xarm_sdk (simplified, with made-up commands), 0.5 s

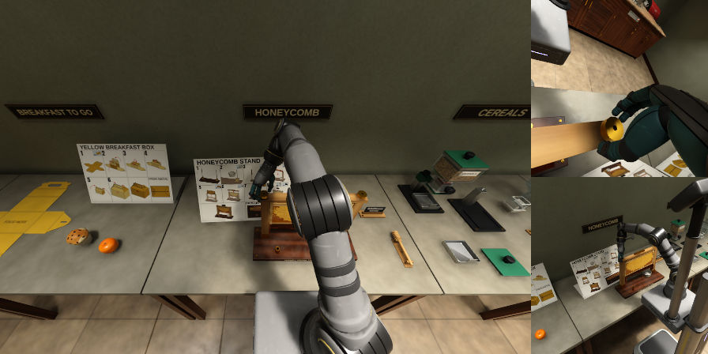R 426 165 300, 0 0 -100, -67 74 0, 39, tips 12 14 104, 20 65 105, 5 65 105. Base. Head 0 45. Camera 21 159 783, 71 0 -71, 0 -100 0
arm.set_servo_cartesian([426.2, 164.5, 299.7, 179.9, -0.2, -137.6])
arm.set_gripper_position(408)
arm.move_thumb(12.5, 13.7, 104.3)
arm.move_index(20.2, 64.7, 105.3)
arm.move_middle(5.4, 65.1, 105.2)
base.move(0.0, 0.0, 0.0)
head.move(0.0, 45.0)

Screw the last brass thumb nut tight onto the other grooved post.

arm.set_servo_cartesian([426.1, 163.7, 299.3, 180.0, -0.2, -115.6])
arm.set_gripper_position(272)
arm.move_thumb(12.5, 19.7, 104.3)
arm.move_index(20.2, 59.7, 105.3)
arm.move_middle(5.4, 57.6, 105.2)
base.move(-0.1, 0.1, 0.0)
head.move(-0.1, 44.9)
